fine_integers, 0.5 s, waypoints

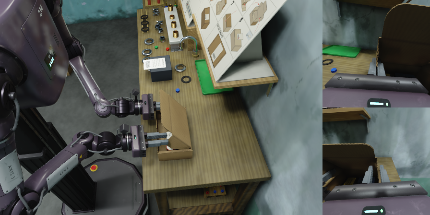R 407 -84 150, 98 7 -17, 8 -100 5, 20. L 448 108 105, 100 1 -10, 1 -100 3, 2. Base. Camera 416 -567 916, -1 64 -77, 99 -8 -8
40748,-8368,14991,-23825,-1419,-20196,1977,44762,10800,10523,23167,413,21039,177,0,0,0

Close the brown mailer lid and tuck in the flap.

37102,-7505,20415,-24110,-6299,-17532,1977,44780,10792,10579,23115,435,21076,9,-2,-5,-8
